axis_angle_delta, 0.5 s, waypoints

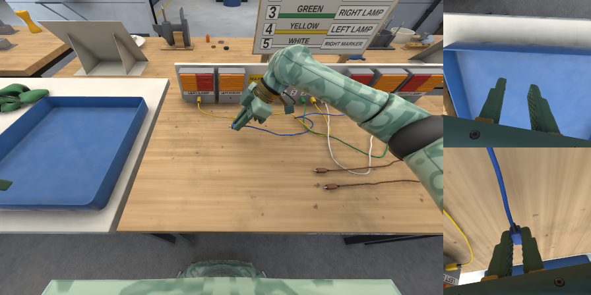R 547 -51 73, -2 49 -87, -100 -4 0, 13. L 324 472 127, 15 -3 -99, 19 98 0, 30. Base. Head 0 53. Camera 192 0 427, 60 0 -80, 0 -100 0

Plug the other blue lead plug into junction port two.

right position: 5.6 -9.8 1.7; rotation: 0.00 0.01 -1.00 34.2; gripper: 0.0
left position: 0.0 0.0 0.0
base: 0.0 0.0 0.0
